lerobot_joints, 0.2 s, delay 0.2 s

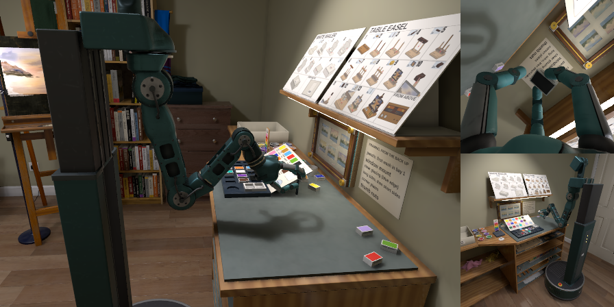R joints -3 6 134 -6 -107 -16, 541 25 971, 94 13 -32, 28 27 92, 34, tips 0 -30 152, 20 11 153, -20 12 153. Torso joints 635. Base. Camera 186 -849 1361, 13 94 -32, 99 -13 3
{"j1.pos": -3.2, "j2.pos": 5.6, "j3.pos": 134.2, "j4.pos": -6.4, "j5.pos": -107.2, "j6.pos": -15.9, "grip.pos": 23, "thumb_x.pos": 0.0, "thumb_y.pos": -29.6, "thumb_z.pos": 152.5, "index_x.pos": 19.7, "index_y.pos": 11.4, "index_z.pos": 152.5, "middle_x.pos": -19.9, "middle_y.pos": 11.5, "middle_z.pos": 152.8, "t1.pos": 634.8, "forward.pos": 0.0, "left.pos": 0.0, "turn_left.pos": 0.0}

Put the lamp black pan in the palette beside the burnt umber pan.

{"j1.pos": -18.7, "j2.pos": 3.5, "j3.pos": 135.4, "j4.pos": -27.1, "j5.pos": -102.5, "j6.pos": -38.0, "grip.pos": 13, "thumb_x.pos": 0.0, "thumb_y.pos": -29.8, "thumb_z.pos": 152.5, "index_x.pos": 10.6, "index_y.pos": 5.9, "index_z.pos": 148.2, "middle_x.pos": -10.4, "middle_y.pos": 6.8, "middle_z.pos": 149.0, "t1.pos": 634.8, "forward.pos": -0.1, "left.pos": 0.0, "turn_left.pos": 0.0}
